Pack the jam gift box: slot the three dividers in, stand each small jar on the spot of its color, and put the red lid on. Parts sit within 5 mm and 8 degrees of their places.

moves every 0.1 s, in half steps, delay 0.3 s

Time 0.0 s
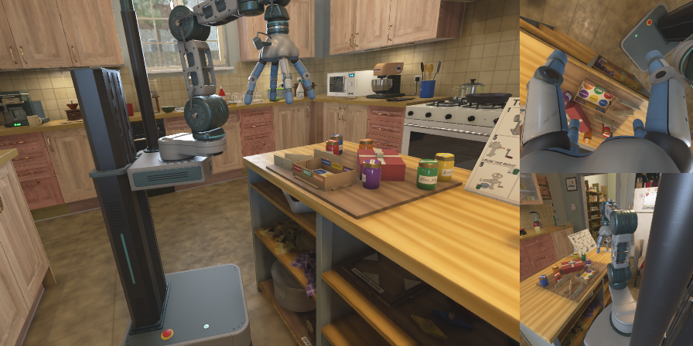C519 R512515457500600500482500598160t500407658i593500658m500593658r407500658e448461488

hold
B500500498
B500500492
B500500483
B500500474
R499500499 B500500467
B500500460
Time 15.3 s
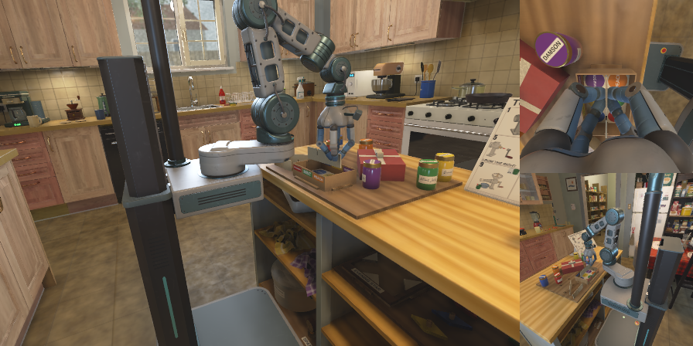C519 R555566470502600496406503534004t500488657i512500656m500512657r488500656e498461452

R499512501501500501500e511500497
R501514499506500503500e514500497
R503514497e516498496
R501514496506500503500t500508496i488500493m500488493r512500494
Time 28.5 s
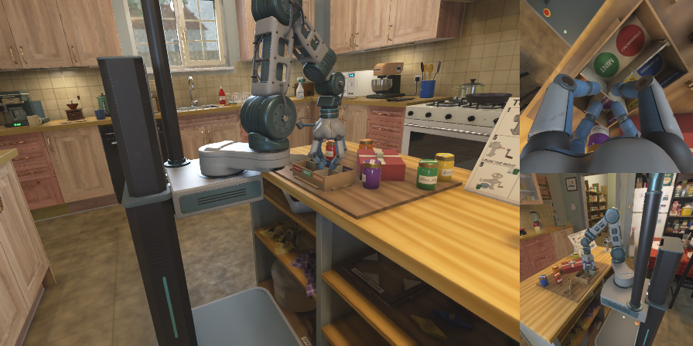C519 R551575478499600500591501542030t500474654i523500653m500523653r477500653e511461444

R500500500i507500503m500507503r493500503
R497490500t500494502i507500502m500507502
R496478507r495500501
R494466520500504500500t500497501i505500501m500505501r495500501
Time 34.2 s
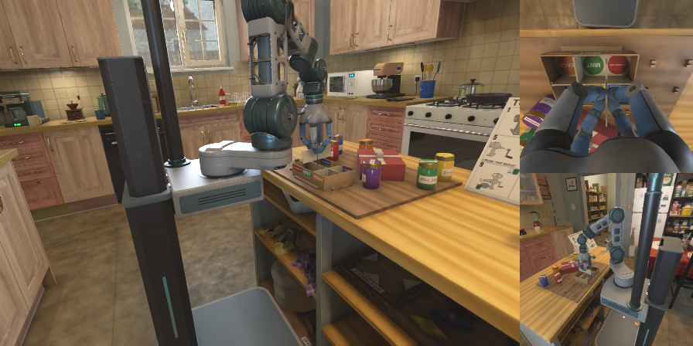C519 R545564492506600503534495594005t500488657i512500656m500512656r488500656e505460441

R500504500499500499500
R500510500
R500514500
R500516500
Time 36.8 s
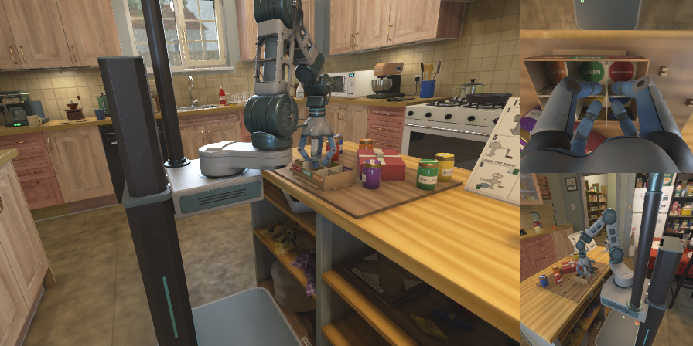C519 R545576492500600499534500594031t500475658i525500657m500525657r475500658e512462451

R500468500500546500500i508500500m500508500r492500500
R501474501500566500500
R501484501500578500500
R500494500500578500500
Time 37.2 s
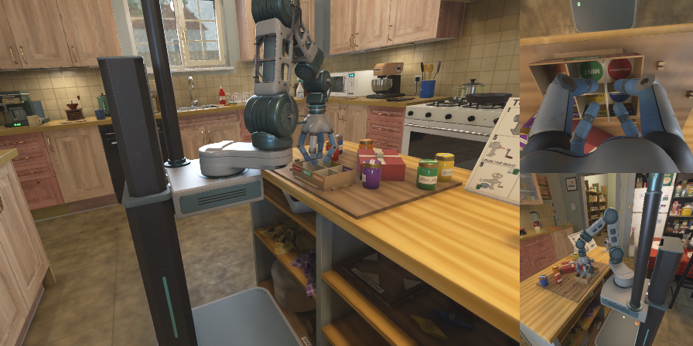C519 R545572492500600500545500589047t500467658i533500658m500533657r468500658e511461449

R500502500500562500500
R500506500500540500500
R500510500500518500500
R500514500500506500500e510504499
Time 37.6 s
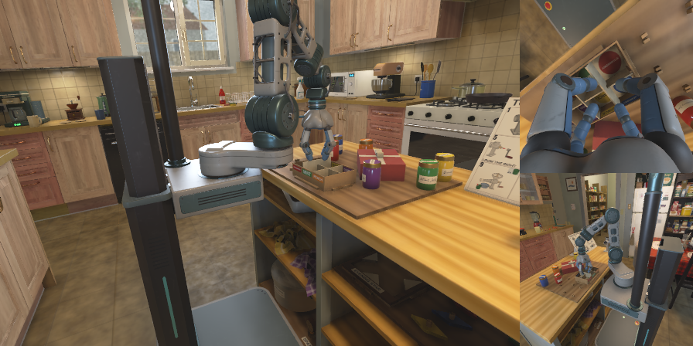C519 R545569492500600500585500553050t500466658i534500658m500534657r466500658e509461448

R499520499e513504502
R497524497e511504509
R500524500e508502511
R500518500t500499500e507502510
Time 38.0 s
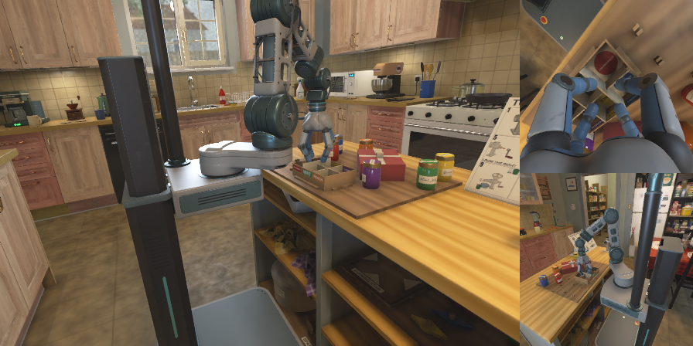C519 R545571493500600499591500542049t500466658i534500658m500534657r466500658e510461448

R501514499
Rt500499500
Rm500501501
hold
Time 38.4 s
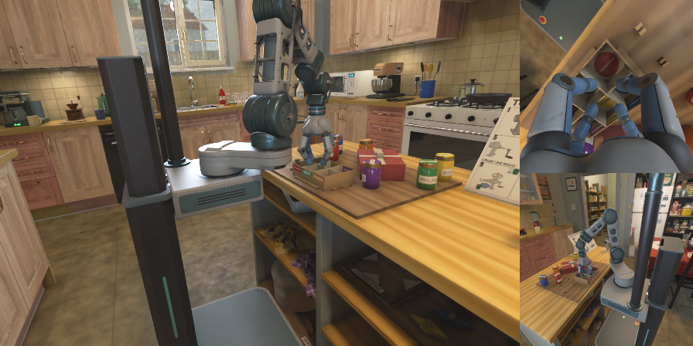C519 R545574492500600500591500542049t500466657i534500657m500534657r466500657e512462450

hold
R500502500
R503490497t500492500i507500501m500509501r493500500
R517472486t500489500i512500500m500513500r489500500
R533456471t500492500i509500500m500509500r492500500
R553458454t500497500i504500500m500503499
R568468443
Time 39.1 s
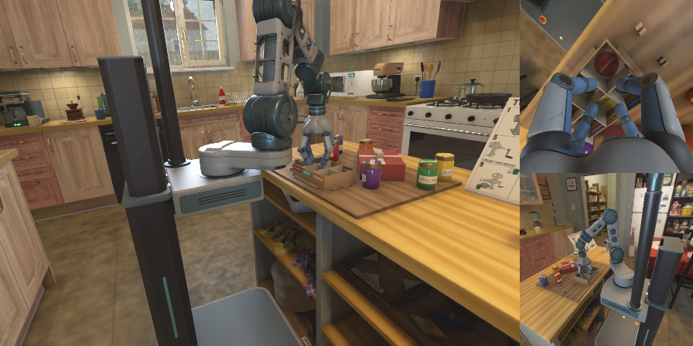C519 R545574492500600500591500542053t500464657i536500657m500536658r464500658e511461449

R576478435t500501500m500499500
R578482434
R578486434
R576490435
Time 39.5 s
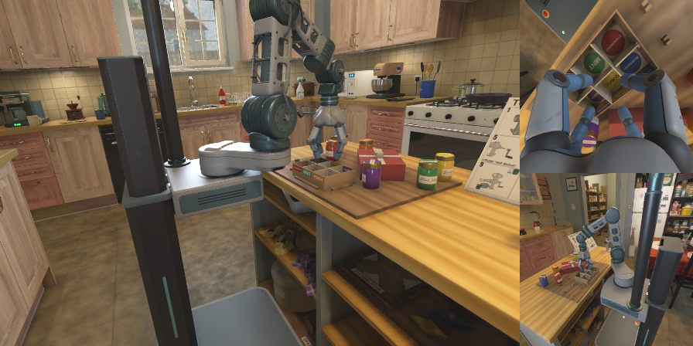C519 R555565484500600500591500542069t500456657i544500658m500544657r457500658e510461444

R572496439
R562498449
R543504464
R524506479
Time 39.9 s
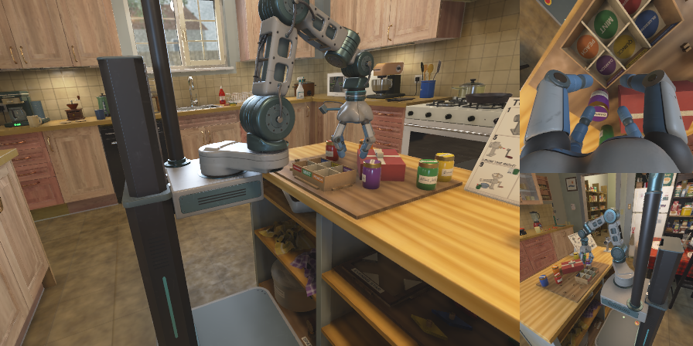C519 R572562470499600500591501542068t500457657i544500658m500543658r457500658e516462442

R510506490
R503502497
hold
hold
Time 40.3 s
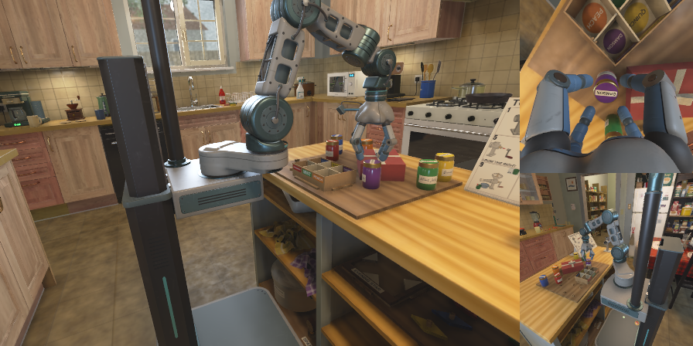C519 R582563462499600500591501542068t500457657i544500658m500543658r457500658e522464441

hold
R501508501
R500516503t500504500i496500500m500496500r504500500
R500528503t500504499i493500498m500493498r507500498
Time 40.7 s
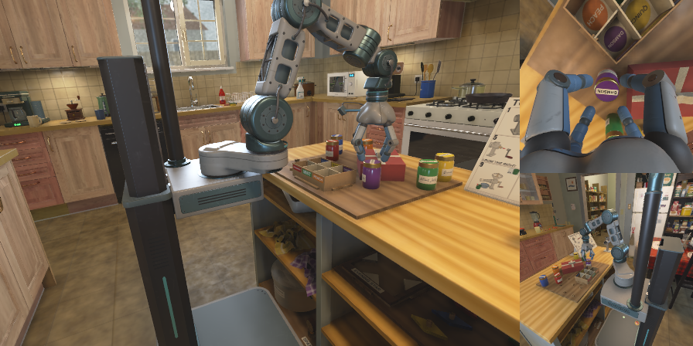C519 R582563461500600500591500542068t500457657i544500658m500543658r457500658e522464441

R499534501t500503500i496500500m500497500r503500500
R500532500t500504499i492500498m500492498r508500498
R500524500t500503501i497500501m500497501r503500501
R500514500t500504501i497500501m500497501r503500501
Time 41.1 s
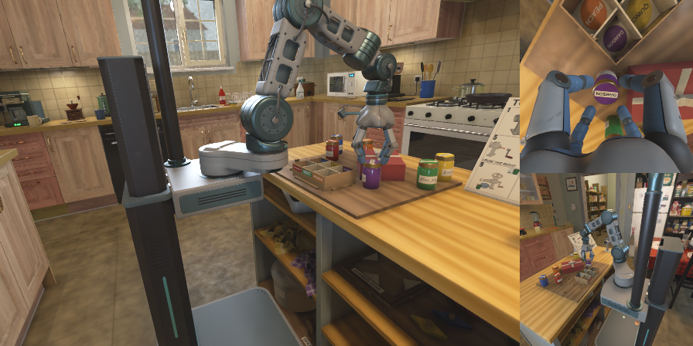C519 R582566462500600500591500542062t500460657i541500657m500540657r460500657e523465442

R500506500t500503501i497500501m500497501r503500501
R500504500t500505500i496500500m500496500r504500500
Rt500506500i495500500m500495500r502500500
Rt500502499i498500499m500498499r502500499
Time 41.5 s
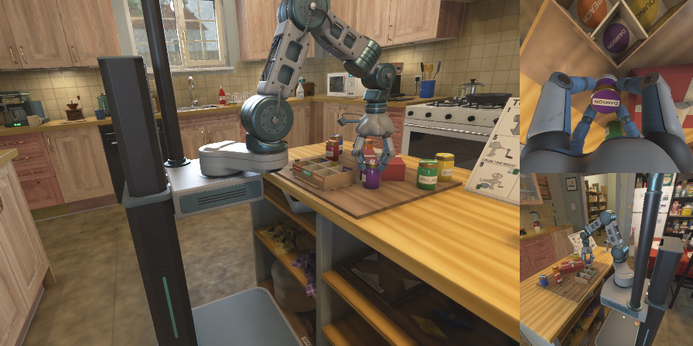C519 R582572462500600500591500542053t500463657i536500657m500535657r464500657e526466443

Rt500506497i490500496m500489496r511500496
Rt500512495i481500492m500481492r520500492
R500502500t500515494i476500490m500476490r524500490
hold
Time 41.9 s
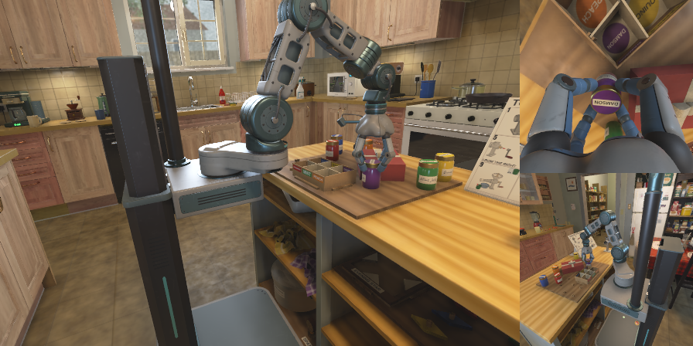C519 R582572462500600500591500542048t500466658i533500658m500534658r466500657e526466443

R500494500i478500491
R500484500
R500462500
R499434501
R490420507
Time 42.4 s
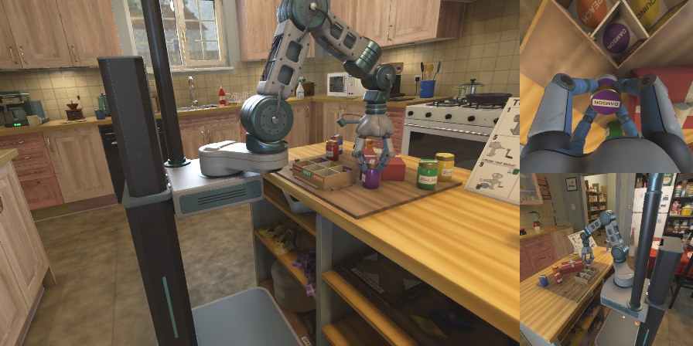C519 R582572462500600500591500542045t500468657i532500657m500532657r468500657e526466442

R480426514
R463448525
R446474536
R434492541
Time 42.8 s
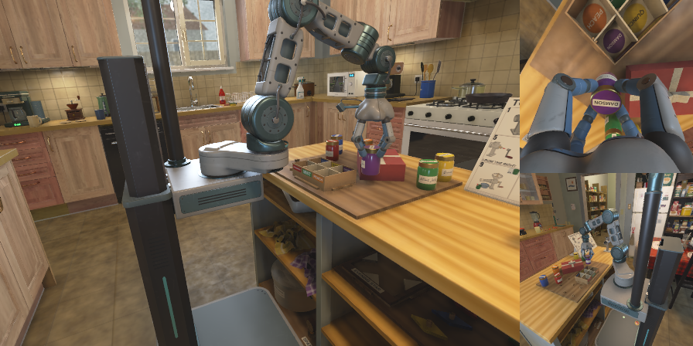C519 R581559463500600500591500542045t500468657i532500657m500532657r468500657e520464441

R430502542
R441508537501500501500
R463514525
R483512511
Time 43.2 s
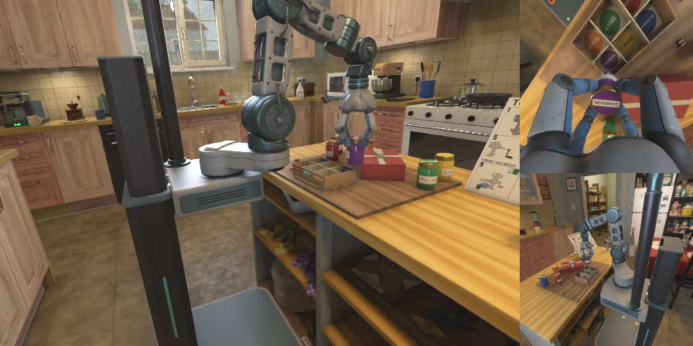C519 R569554470500600499591500542045t500468657i532500657m500532657r468500657e511461440

hold
hold
hold
R500506500
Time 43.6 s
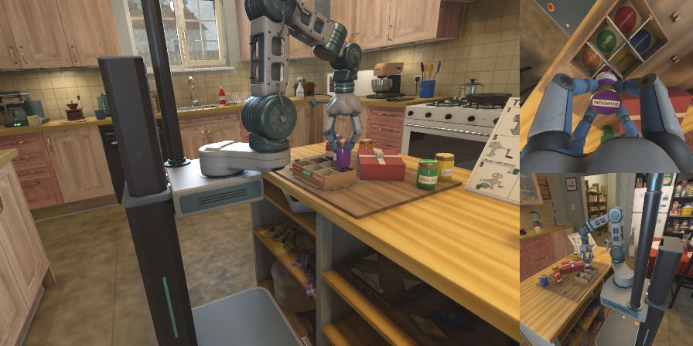C519 R562557474500600500591500542045t500468657i532500657m500532657r468500657e507460439

R500516500499500499500e510502499
R499532501
R500544500
R501546501
R500540500
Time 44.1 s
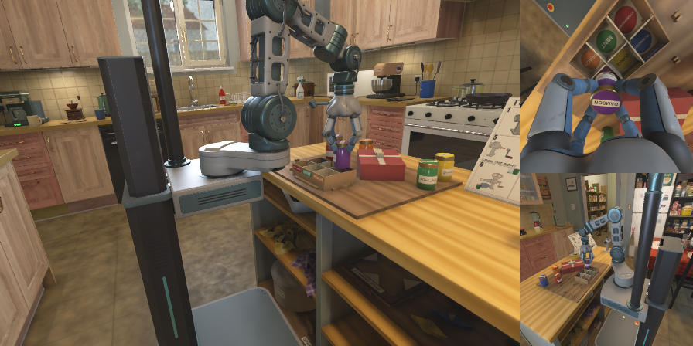C519 R562558474500600499591500542045t500468657i532500657m500532657r468500657e508461440

R499530499
R499522499t500511496i483500493m500483493r517500493
R499512501t500504499i494500498m500494498r506500498
R500504500t500499500i501500500m500501500r499500500
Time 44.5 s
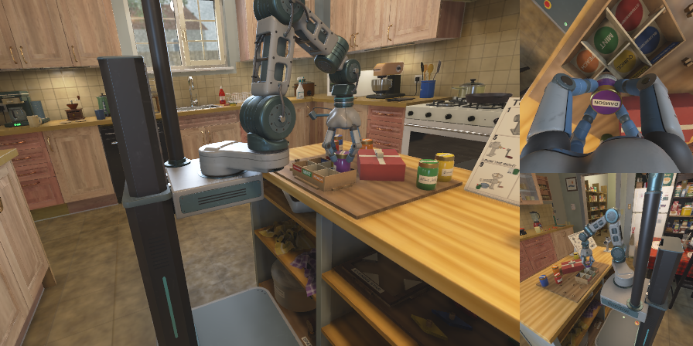C519 R562568474500600499591500542045t500468657i532500657m500532657r468500657e512462442

R500502500t500497500i503500500m500503500r497500500
Rt500495500i505500500m500504500r496500500
hold
hold
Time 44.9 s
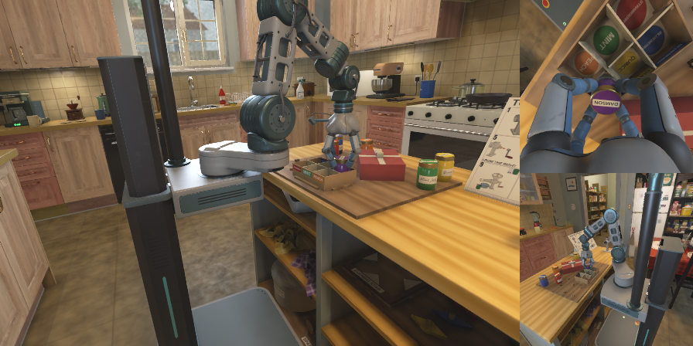C519 R562571474501600499591500542047t500467657i533500657m500533657r466500657e514462443

Ri502500500m500502500r498500500
R500494500t500499500m500502500
R500482500m500502500r498500500
R500464500i501500500
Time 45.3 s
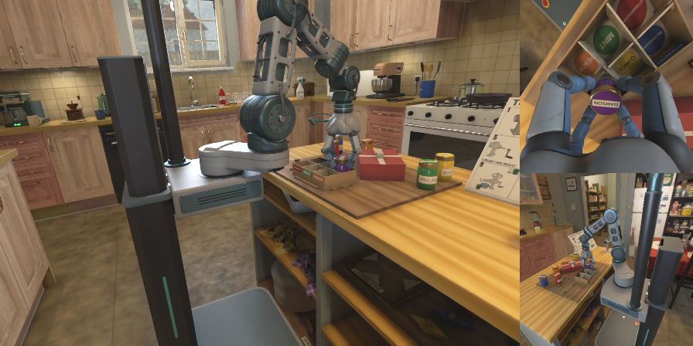C519 R562571474501600499591500542056t500462657i538500657m500537657r463500657e514462443

R500448500
R501446504t500499500
R501460510
R505476531t500496500i504500500m500504500r496500500
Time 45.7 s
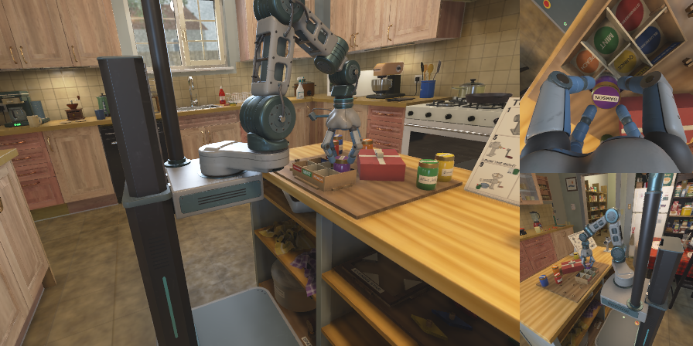C519 R562566474501600499591500542059t500461657i539500657m500539657r461500657e512461442

R509486558
R511492584
R515498599i502500500m500502500
R516502606
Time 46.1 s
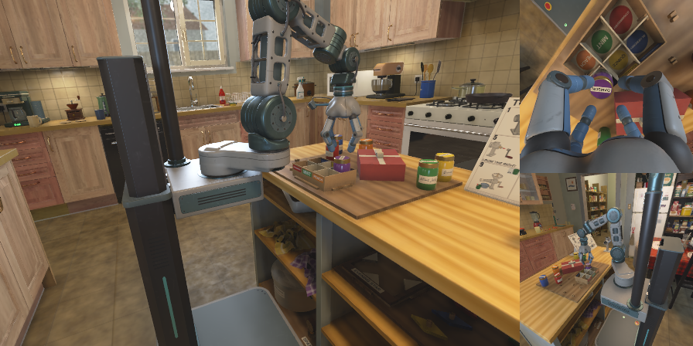C519 R563558479501600500591500542063t500459657i541500657m500541657r459500657e509461441

R516504609
R516506609
R516506609
R516508606
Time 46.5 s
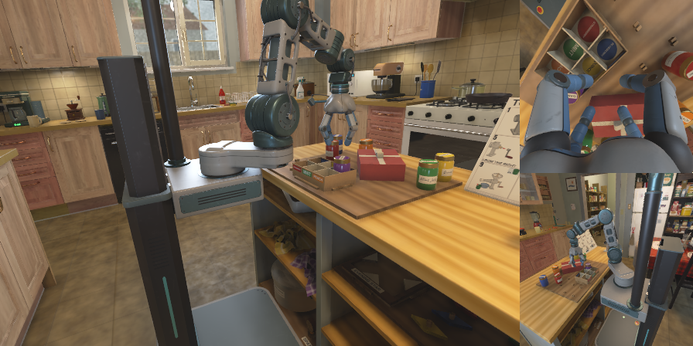C519 R565558500500600499591500542067t500457657i543500657m500543657r457500657e517462453

R516508606503500500500
R515510602e531530573
R512512594e527532568
R510514574
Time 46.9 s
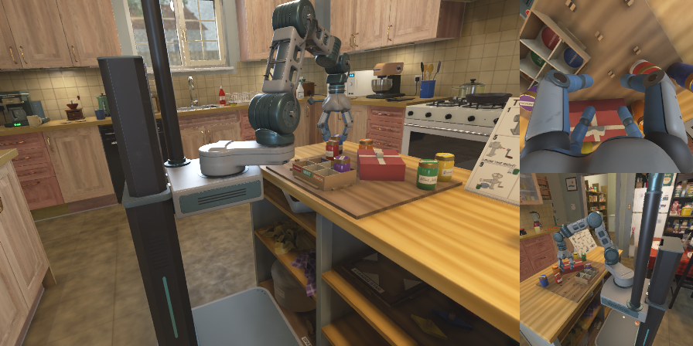C519 R569560523500600499591501542067t500457657i543500657m500543657r457500657e524466471

R508514548
R504510524
hold
hold
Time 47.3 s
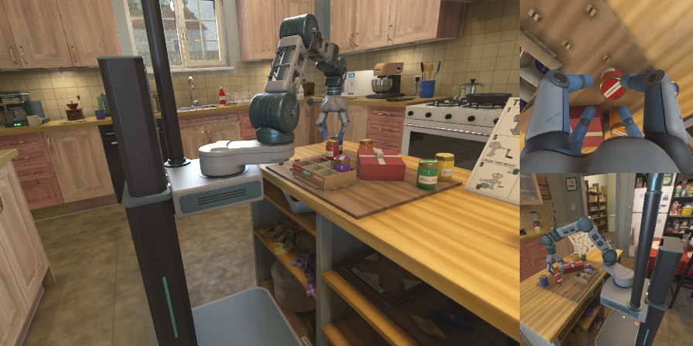C519 R571562541499600499591501542067t500457657i543500657m500543657r457500657e530472486

hold
R500508500
R500516500t500504500i496500500m500496500r504500500
R500528500i494500499m500494499r506500499
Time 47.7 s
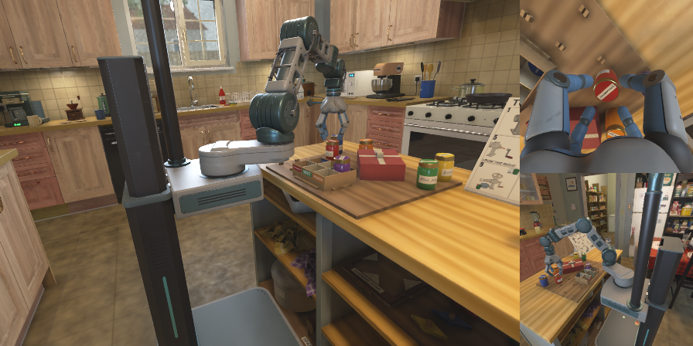C519 R571563542500600500591500542067t500457657i543500657m500543657r457500657e531473488

R501536501i497500500m500497500r503500500
R500532500t500504499i493500498m500492498r507500498
R500522500t500504501i497500501m500497501r503500501
R499514499t500504501i497500501m500497501r503500501
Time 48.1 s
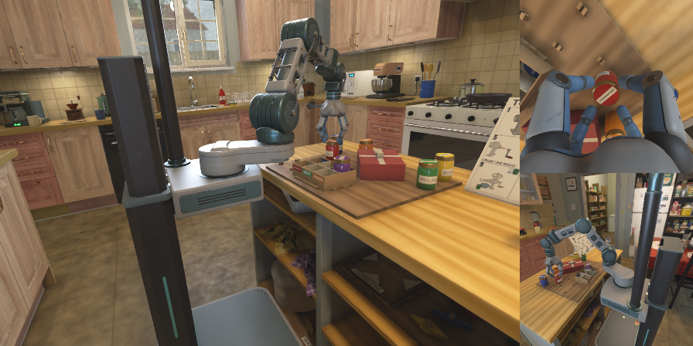C519 R571567542500600500591500542060t500460657i540500657m500540657r460500657e531474489

R500508500t500504500i498500501m500497501r502500501
R500504500t500506500i496500500m500496500r504500500
R500502500t500503500i495500500m500499500r505500500
Rt500500499i495500500r499500500
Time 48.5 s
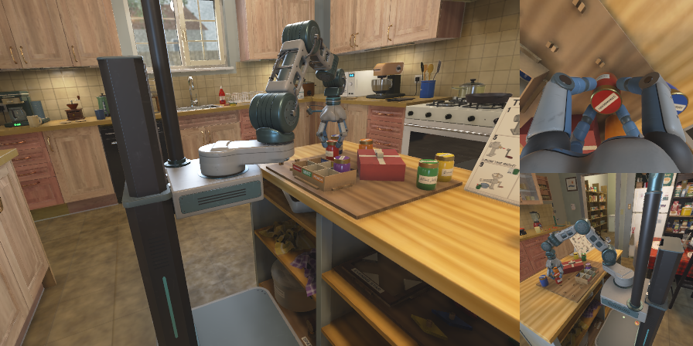C519 R571572543500600500591500542052t500465658i536500657m500536657r464500657e532475490

Rt500506497i493500497m500491497r508500497
Rt500512496i485500494m500482494r517500494
Rt500517494i478500490m500475490r524500490
hold
R501494499t500515494
R501484499
R496462493
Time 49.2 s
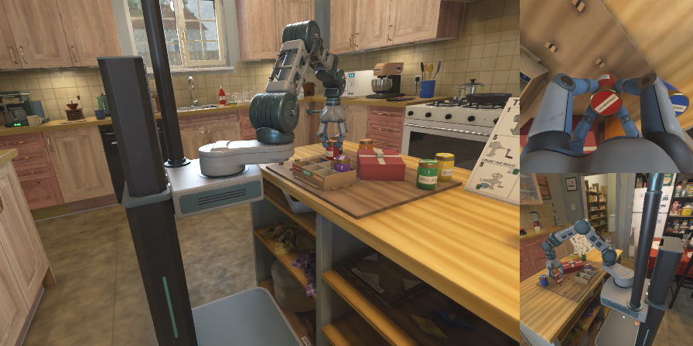C519 R571572543500600500591500542046t500468657i532500657m500533657r467500657e532476490

R485440484
R471428467
R456434445
R443448430
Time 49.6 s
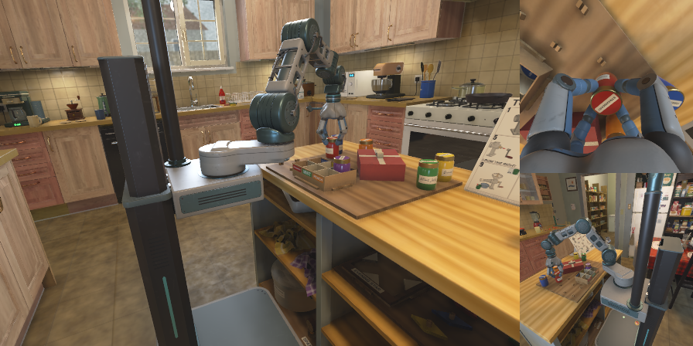C519 R570567542500600500591500542046t500468657i532500657m500533657r467500657e531474489

R435466421
R432482418
R432494415
R432498415
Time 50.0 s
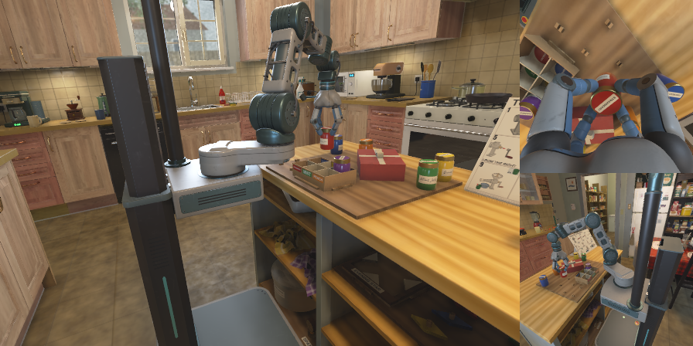C519 R561555530501600501591499542046t500468657i532500657m500533657r467500657e523466476

R430500415
R434504419
R439506425
R453508442
